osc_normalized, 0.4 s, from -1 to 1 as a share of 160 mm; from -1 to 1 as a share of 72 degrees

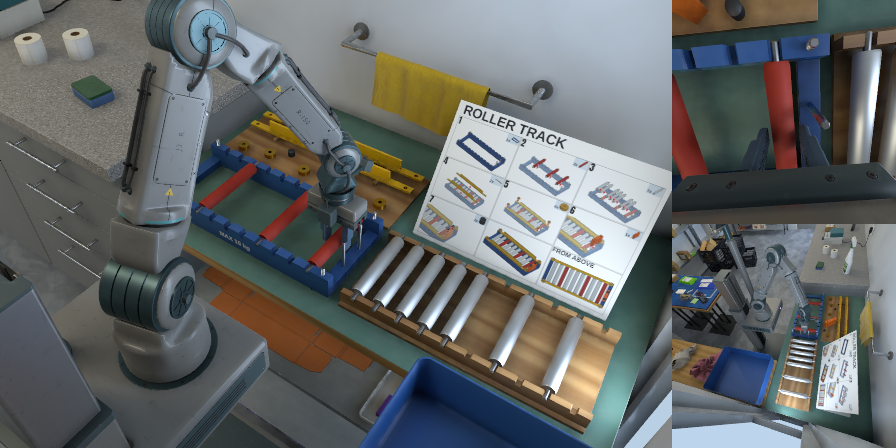R 445 -86 53, 1 0 -100, -1 -100 0, 37. Base. Camera -247 -539 912, 59 39 -70, 56 -83 1

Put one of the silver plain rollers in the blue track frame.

[-0.001, 0.000, 0.029, 0.000, 0.000, 0.000, 0.40, 0.000, 0.000, 0.000]
